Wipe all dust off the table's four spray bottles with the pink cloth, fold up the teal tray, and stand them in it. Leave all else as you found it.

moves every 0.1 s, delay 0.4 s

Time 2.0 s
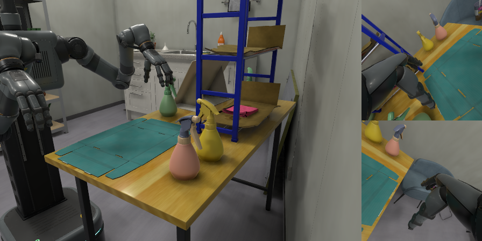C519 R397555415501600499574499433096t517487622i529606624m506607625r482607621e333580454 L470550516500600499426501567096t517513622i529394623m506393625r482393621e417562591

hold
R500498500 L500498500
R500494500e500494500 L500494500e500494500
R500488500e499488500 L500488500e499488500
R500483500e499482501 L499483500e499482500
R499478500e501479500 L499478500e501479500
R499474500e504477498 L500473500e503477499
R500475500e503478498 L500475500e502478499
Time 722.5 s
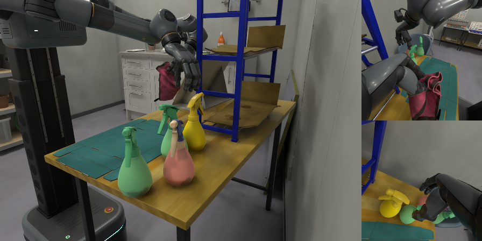C519 R499540453496600495562499422064t517507623i527587625m506587625r484586621e400479440 L483539515435575489486502599003t516473624i523454624m506453624r488454620e451499607

Lt504473491i499514494m500507497r500501500
Lt503481495i499510496m500505498r500499500
Lt502482495i499509496m500504498
hold
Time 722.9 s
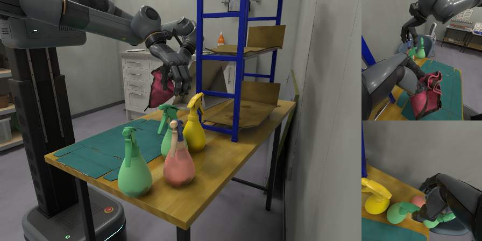C519 R493540440499600500572501431065t517506623i527587625m506587625r484587621e391479426 L482541505436576488482500598002t516472624i523453624m506453624r488455620e452501603

hold
R499500499 L499500498
R499500499 L498500499
hold
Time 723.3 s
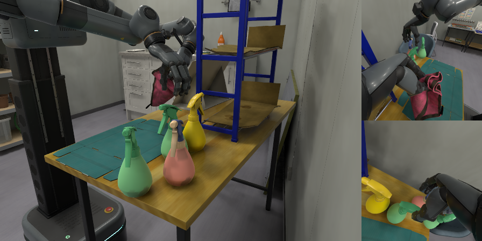C519 R493540441500600500573500431065t517506623i527587625m506587625r484587621e389479424 L483540506436576488482500598003t516473624i523453624m506453624r488455619e453501603

hold
hold
R500500500
hold
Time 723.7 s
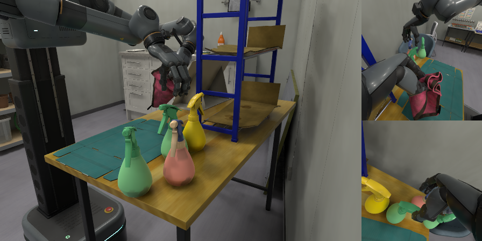C519 R492540440500600501573501431065t517506623i527587625m506587625r484587621e389479424 L482541505436576488482500598003t516473624i523453624m506453624r488454620e453501603

hold
hold
hold
hold
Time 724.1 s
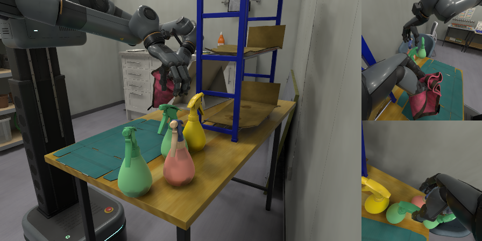C519 R492540440500600501573501431065t517506623i527587625m506587625r484587621e389479424 L482541505436576488482500598003t516473624i523453624m506453624r488454619e453501603

hold
hold
hold
hold
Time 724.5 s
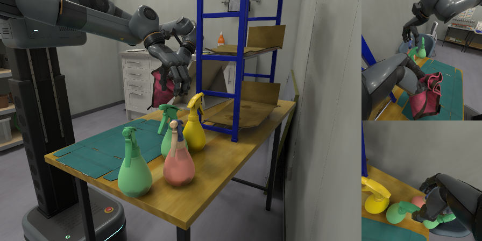C519 R493540440500600501573501431065t517506623i527587625m506587625r484587621e389479424 L482541505436576488482500598003t516473624i523453624m506453624r488454620e453501603

hold
hold
hold
hold
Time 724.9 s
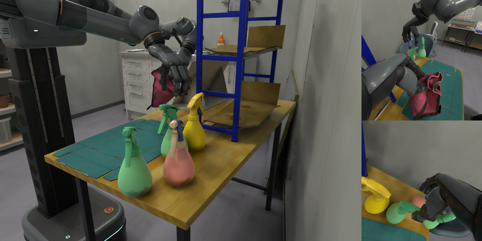C519 R493540441500600501573501431065t517506623i527587625m506587625r484587621e389479424 L482541505436576488482500598003t516473624i523453624m506453624r488454619e453501603

hold
hold
hold
hold
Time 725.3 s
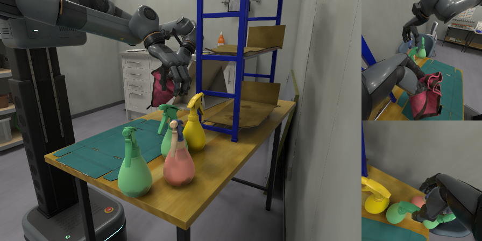C519 R493540441500600501573501431065t517506623i527587625m506587625r484587621e389479424 L482541505436576488482500598003t516473624i523453624m506453624r488454620e453501603

hold
hold
hold
hold
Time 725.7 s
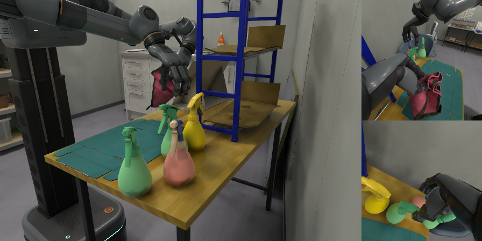C519 R493540440500600501573501431065t517506623i527587625m506587625r484587621e389479424 L482541505436576488482500598003t516473624i523453624m506453624r488454620e453501603

hold
hold
hold
hold
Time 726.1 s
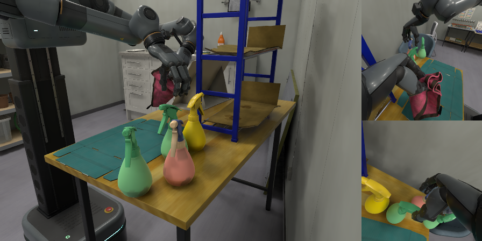C519 R493540440500600501573501431065t517506623i527587625m506587625r484587621e389479424 L482541505436576488482500598003t516473624i523453624m506453624r488454619e453501603

hold
hold
R499510501500497500500t500504501i500498500m500497500r500497500
R498522502500495500500t500507501i500496500m500495500r500495500
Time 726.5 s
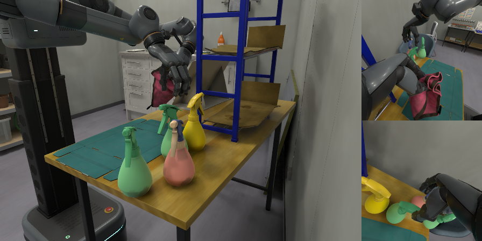C519 R493540440500600501573501431065t517506623i527587625m506587625r484587621e389479424 L482541505436576488482500598003t516473624i523453624m506453624r488454619e453501603

R497530502t500506500m500495500
R497532501i500496500m500495500r500495500
R498529501t500503500i500496500m500495500r500495500e501512505
R499523501t500503500i500496500m500495500r500495500
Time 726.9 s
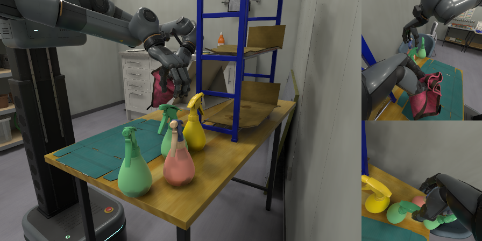C519 R492543441500600500574500433062t517508624i527586625m506586625r484586621e389479424 L482540505436576488482500598003t516473624i523453624m506453624r488454619e453501603

R500517501t500504500i500495500m500495500r500495500
R499512500t500504500i500495500m500495500r500495500
R500506500t500504500i499495500m500495500r500495500
Rt500504500i499494500m500495500r500495500
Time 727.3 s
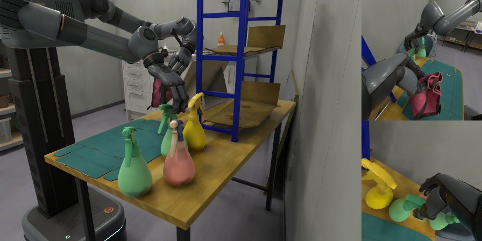C519 R492557441500600501575501434049t517514624i527581625m506579625r485579621e389487426 L482540505436576488482500598003t516473624i523453624m506453624r488454619e453501603

Rt500504500i499494500m500495500r500495500
Rt500504500i499494500m500495500r500495500
Rt500504500i499494500m500495500r500495500
Rt500505500i499494500m500495500r500495500
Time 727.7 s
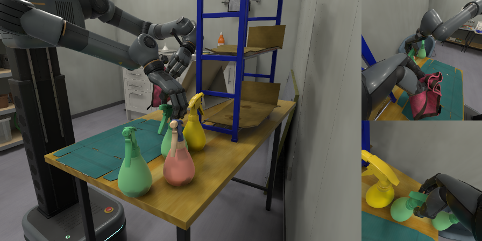C519 R492560441500600501575501434038t517518624i526574625m506572625r485573621e389488427 L482541505436576488482500598003t516473624i523453624m506453624r488454620e453501603

Rt500505500i499494500m500495500r500495500
Rt500505500i499493500m500495500r500495500
Rt500505500i499493500m500495500r500495500
Rt500505500i499493500m500495500r500495500
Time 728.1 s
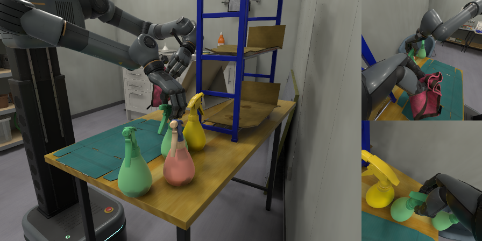C519 R492560441500600501575501434027t517523624i525567625m506566625r486566621e389488427 L482541505436576488482500598003t516473624i523453624m506453624r488454620e453501603

Rt500500499m500495500r500495500
Ri500498499m500495500r500495500
Rm500494500r500495500
Rt500503500i500496499m500499500r501494500
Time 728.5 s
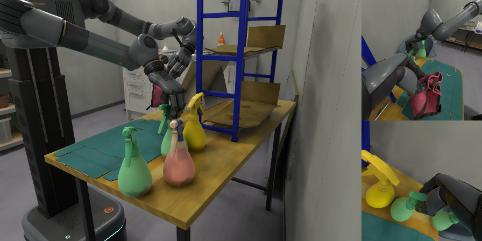C519 R492560441500600501575501434017t517527624i525560625m506561625r486561621e389488427 L482541505436576488482500598003t516473624i523453624m506453624r488454619e453501603

Rt501516497i499489497m500498498r501494500
Rt503529491i499483494m500494496
Rt505538484i498478490m500491495r501493497
Rt505536484m500491495
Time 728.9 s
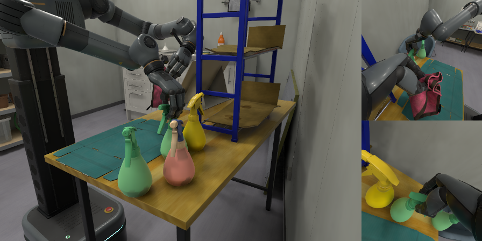C519 R492560441500600500575500434015t517525623i524558625m506556625r487554621e389488427 L482541505436576488482500598003t516473624i523453624m506453624r488454619e453501603

Rt505537484i498477489m500489495r501492496
R500500501r501493497
hold
hold
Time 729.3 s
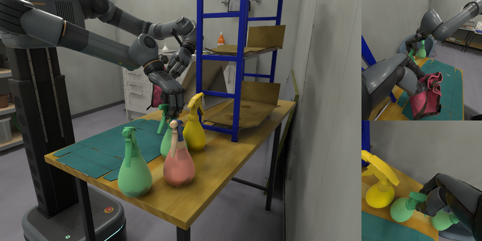C519 R492560441500600501576500434011t517528623i524557625m506556624r487552622e389488427 L482541505436576488482500598003t516473624i523453624m506453624r488454619e453501603

hold
hold
hold
hold
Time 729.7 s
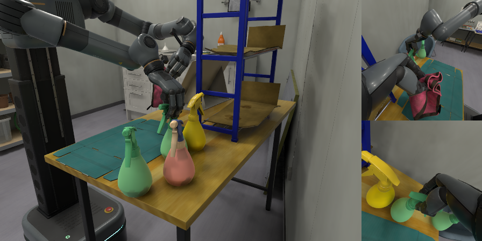C519 R492560442500600501575500434011t517528624i524557625m506555624r487551622e389489427 L482540505436576488482500598003t516473624i523453624m506453624r488454619e453501603

hold
hold
hold
hold
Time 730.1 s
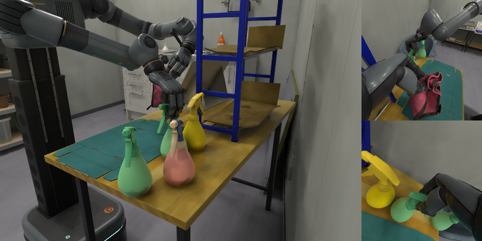C519 R492560442500600501575500434011t517528624i524557625m506555624r487551622e389489427 L482540505436576488482500598003t516473624i523453624m506453624r488454619e453501603

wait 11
R500490500 L498504497500498501500
R499479500 L496509494501496502500
R492470501499498502500 L495511493501494503500
R482468504498497505500e494477486 L495511492500494503500
R468471507497496510500i498477490m500491496r501493496 L493513488500494503500
R458474510497496513500 L491516485501494503500
R457474508500498513500 L490518483501494503500
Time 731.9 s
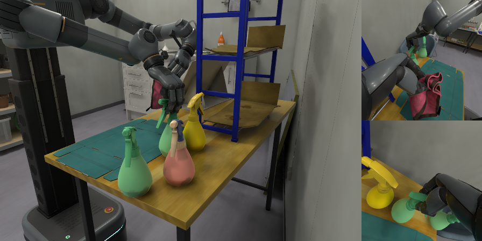C519 R490553442499600500576501435011t517528624i524557625m506555624r487551622e388485424 L481544503435574486477498597003t516473624i523453624m506453624r488454620e452502603

R461471503504502511500 L490517482501495502500t503480494i499510495m500505497
R467468497508507508500 L491508480500499499500
R471466493510509505500e479483484 L493499478500504496500t504476493i499512495m500506497e509501486
R467468491507505500500e469483479 L493495477500507495500t504478493
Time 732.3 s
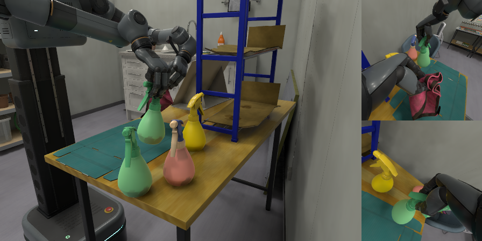C519 R476543445486599496578509438011t517528624i524557626m506555625r487551621e385478419 L478549498433571481469496595003t515473624i523453624m506453624r488454620e451505602

R459474491503499494500 L493494478499507495500t503482495i499510496m500505498
R452481492498493489500 L494493483499506496500
R449485493495489487500 L496490488499505497500
R457490496495490489500 L497490490499504498500
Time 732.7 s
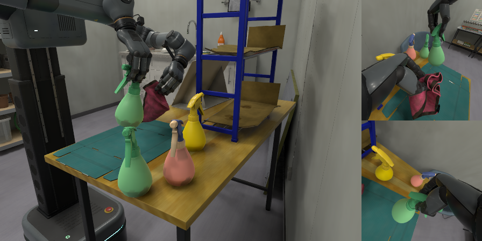C519 R460528443479597509572522434011t517528624i524557626m506555625r487551621e372470409 L475552487434573483472497596003t515472624i523453624m506453624r488454620e454508595

R469493498496492492500r500495497 L498491491499503499500
R485497499498495496500 L500495495500502500500
L501499499500501500500
R501500501500500500500
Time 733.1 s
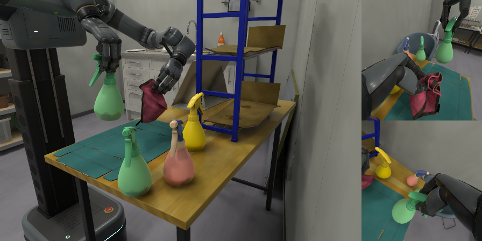C519 R442523440494600503581507442011t517528624i524557626m506555625r487551621e352467401 L473549482436576487479499598003t516473624i523453624m506453624r488454620e456509591

hold
hold
hold
hold
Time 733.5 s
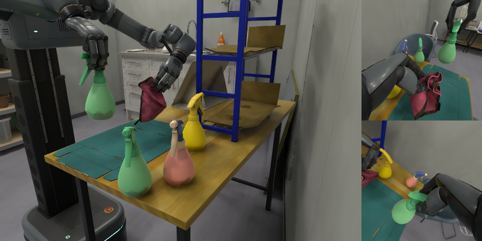C519 R437522439500600500585500447011t517528624i524557626m506555625r487551621e340467400 L473547480436576488481500598003t516473624i523453624m506453624r488454620e457509588

hold
R500499500 L500500501
hold
hold
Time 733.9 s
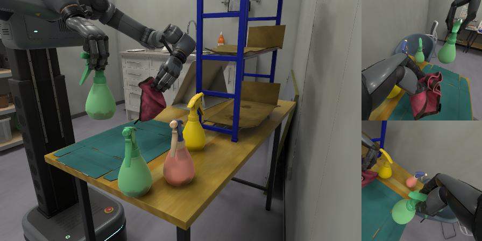C519 R437522440500600500584500446011t517528624i524557626m506555625r487551621e341467400 L473547480436576488481500598003t516473624i523453624m506453624r488454620e457509589

hold
hold
hold
hold
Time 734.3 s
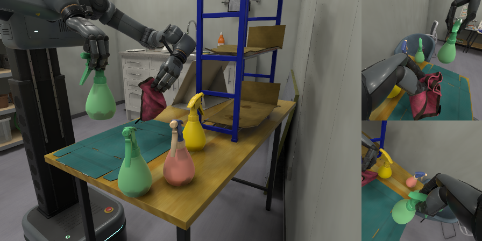C519 R437522440500600500584500446011t517528624i524557626m506555625r487551621e341467400 L473547480436576488481500598003t516473624i523453624m506453624r488454620e457509589

Rt504537484i498476489r500496498 L497510496502496504500
L493522491504491509500
L489536485507485514500
L486544481508481517500
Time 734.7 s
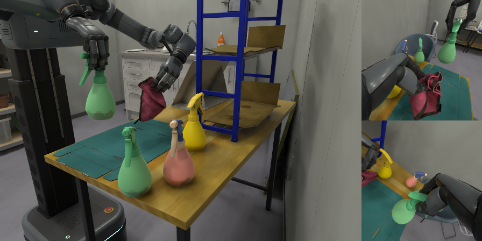C519 R437522439500600500584500446011t517528624i524557626m506555625r487551621e340467400 L473547480436576488481500598003t516473624i523453624m506453624r488454620e457509589

L483548481508479518500t503480494m500505497
L482546482506478518500t504476493i499512495m500506497e484519492
L479539484500477518500t505473491i499514494m500507496
L474531488493477518500t506470488i499515492m500509495r500501500
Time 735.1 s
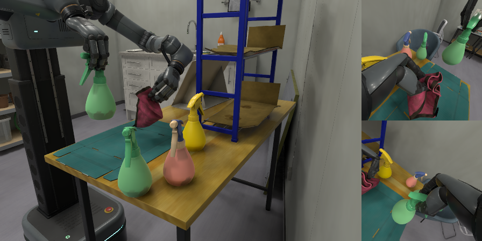C519 R437522440500600500584500446011t516528623i524557626m506555625r487552621e340467400 L469558475427567482467489594003t515473624i523454624m506453624r488454620e456513586

L467524491486475517500t506467486i499517491
L466516494481474515500t507464485i498519490m500511494r500502499
L470511496482477512500r500502499
L478506497486483508500
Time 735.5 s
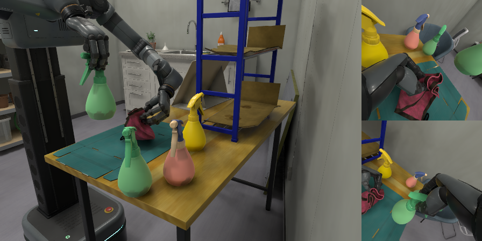C519 R437522439500600500584500446011t516528623i524557626m506555625r487552621e341466400 L461575466420546460445472579003t514472624i523454623m506453625r488454620e449522583

L488503498492491505500
L497502500t507468487i499518491m500511494
Lt506475491i499514493m500509495r500499501
L500500501500500500500t505483495i499510495m500507496r500498501
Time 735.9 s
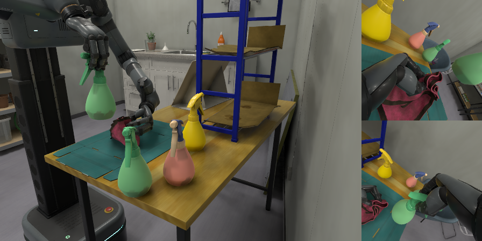C519 R437522440500600500584500446011t516528623i524557626m506555625r487552621e341466400 L448580462435514425425477562002t514471623i523453624m506452625r488457619e422537587

Lt505484496i499510496m500506497
hold
hold
hold
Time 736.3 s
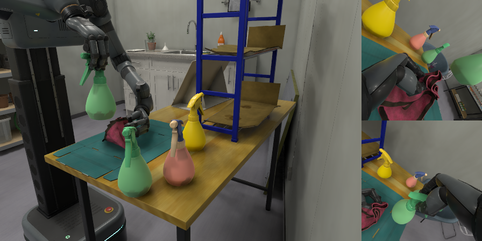C519 R437522439500600500584500446011t516528623i524557626m506555625r487552621e341466400 L447581462437511423423477560003t514471623i524452624m506451625r488456619e419538587

hold
Re500515499
Re499533501
Re499542503
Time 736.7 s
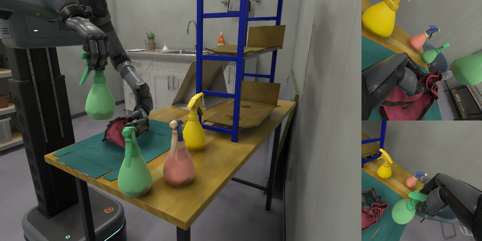C519 R437522439500600500584500446011t516528623i524557626m506555625r487552621e341466400 L447581462437511423423477560003t514472623i524452624m506451625r488455620e419538587

R500499500e500542505
Re501543508
Re502544511
Re503546515
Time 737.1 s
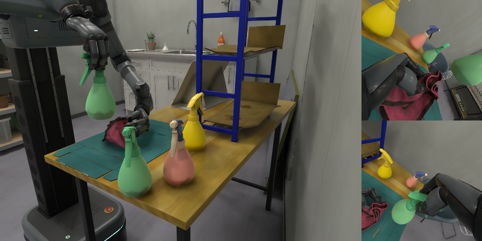C519 R437522439500600500584500446011t516528623i524557626m506555625r487552621e340478400 L447581462437511423423477560003t514472623i524452624m506451625r488455620e419537587

Re505547519
Re506546523
Re507544527
Re509542530
